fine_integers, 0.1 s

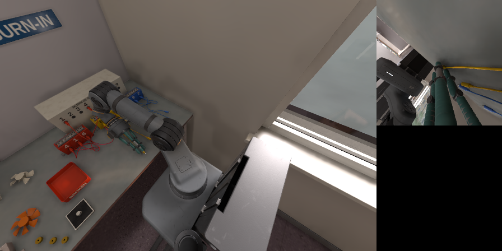R 393 0 23, -82 3 -57, 57 -2 -82, 24. Base. Camera -18 110 727, 33 -47 -82, -82 -58 0
39286,20,2311,-16619,-16151,8389,2399,0,0,0

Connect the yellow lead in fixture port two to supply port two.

39261,-24,2059,-16644,-16110,8439,2000,0,3,0
